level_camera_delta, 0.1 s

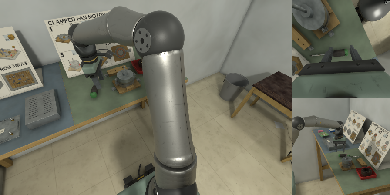R -218 453 513, 8 100 1, 1 0 -100, 54. Base. Camera 539, 0 74 67, 100 0 0

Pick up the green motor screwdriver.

R495501495504462480500 B500500500
